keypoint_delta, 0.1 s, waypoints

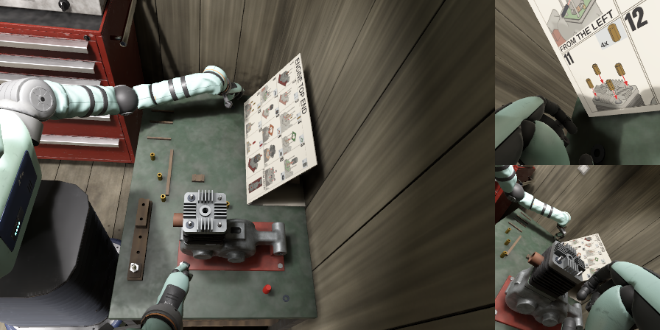R -40 715 147, 7 98 20, 34 -21 92, 15, tips 14 20 91, 14 58 92, 6 36 62. L 78 997 875, 3 100 3, -69 4 -72, 17, tips 14 -19 91, 14 -61 91, 5 -37 63. Base. Camera 1797, 11 85 52, 99 -13 0

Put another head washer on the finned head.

R500500500498501496502499504t500500500i500500500m500501499 L498515494t500500499i500500500m500500500 B500500500
